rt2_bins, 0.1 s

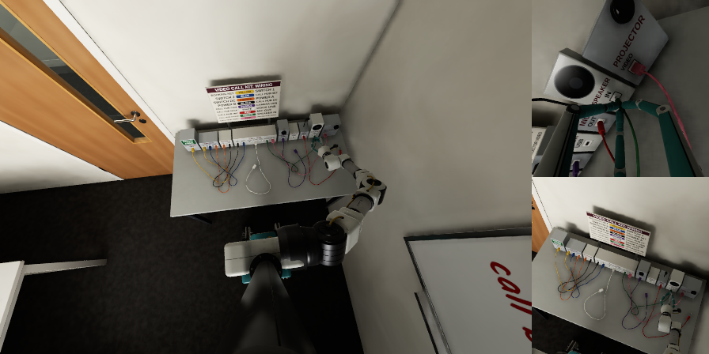R 721 -466 47, 89 4 -45, -45 -1 -89, 6, tips 0 -9 199, 9 5 199, -8 4 199. Base. Camera 32 -19 1202, 36 -4 -93, -13 -99 -1

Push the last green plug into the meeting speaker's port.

0 130 128 128 128 128 128 251 128 128 128 128 128 128 128 128 128 128 128 128
